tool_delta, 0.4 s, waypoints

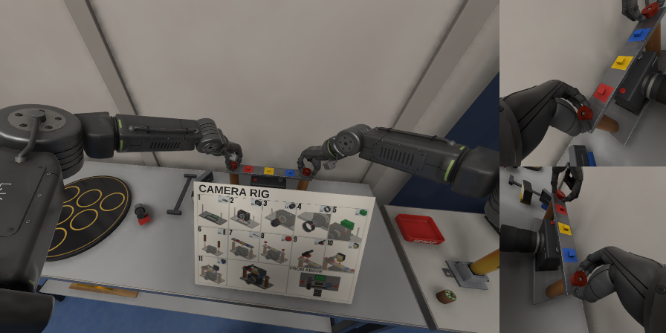R 193 481 471, 2 100 -1, -64 2 77, 21, tips 12 23 104, 20 58 105, 6 57 105, -8 34 53, -17 34 48. L -56 480 499, -1 100 -1, -48 -2 -88, 22, tips 11 -24 104, 21 -57 106, 5 -59 105, -9 -33 52, -17 -33 47. Base. Camera 1429, 0 70 72, 100 0 0

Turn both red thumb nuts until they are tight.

R502501499498502592484t503517494i499492498m499492497r500500497l500500497 L498499500502500593485t504484495i498512497m500508497r500500497l500500498 B500500500
